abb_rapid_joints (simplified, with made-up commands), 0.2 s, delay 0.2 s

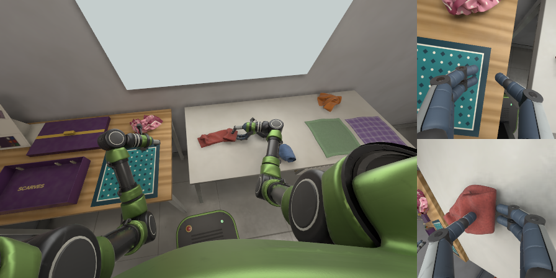R joints 30 15 77 77 -94 92, 583 -286 830, 26 54 -80, -35 -72 -61, 35, tips 0 -27 145, 12 26 146, -12 26 146. L joints 10 6 120 45 -105 92, 538 215 932, 39 1 -92, 1 -100 0, 30, tips 0 24 145, 12 -23 146, -12 -23 147. Torso joints 597. Base. Head -11 57. Camera 102 -14 1589, 53 -10 -84, -19 -98 0
T_ROB_R: MoveAbsJ [29.6,15.4,77.4,77.5,-94.2,91.9], v10, fine, tool0;
T_ROB_R: g_MoveTo 35.2;
T_ROB_R: Set_thumb [0.0,-26.7,145.2];
T_ROB_R: Set_index [11.5,25.7,146.3];
T_ROB_R: Set_middle [-11.5,25.6,146.4];
T_ROB_L: MoveAbsJ [9.8,5.5,120.3,44.8,-104.9,92.5], v10, fine, tool0;
T_ROB_L: g_MoveTo 29.7;
T_ROB_L: Set_thumb [0.0,24.0,145.3];
T_ROB_L: Set_index [11.5,-22.7,146.5];
T_ROB_L: Set_middle [-11.5,-22.8,146.7];
Set_torso [596.9];
Set_base [0.0,0.0,0.0];
Set_head [-10.8,57.0];

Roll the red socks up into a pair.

T_ROB_R: MoveAbsJ [28.0,15.3,77.6,77.5,-92.6,92.2], v40, fine, tool0;
T_ROB_R: g_MoveTo 35.4;
T_ROB_R: Set_thumb [0.0,-26.9,145.1];
T_ROB_R: Set_index [11.5,25.8,146.8];
T_ROB_R: Set_middle [-11.5,25.9,146.9];
T_ROB_L: g_MoveTo 29.8;
T_ROB_L: Set_thumb [0.0,24.2,145.3];
T_ROB_L: Set_index [11.5,-22.6,146.5];
T_ROB_L: Set_middle [-11.5,-23.1,146.8];
Set_base [0.0,0.1,0.0];
